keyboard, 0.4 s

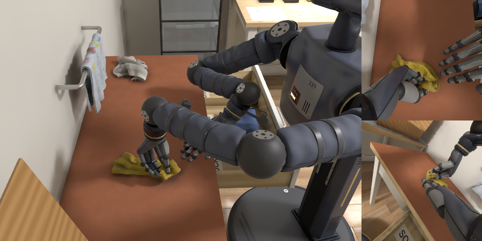R 108 776 782, -5 100 -3, -88 -6 -47, 30, tips 55 104 74, 27 144 97, 4 153 102, -18 145 97, -40 123 85. L -43 754 694, 32 86 -40, 53 -52 -67, 1, tips 16 -40 124, 25 -57 125, 4 -56 126, -13 -50 122, -27 -52 109. Base. Camera 1550, 0 63 77, 100 0 0

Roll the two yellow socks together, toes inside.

R> x1 L> a8 f3 w10 k12 l10 x1
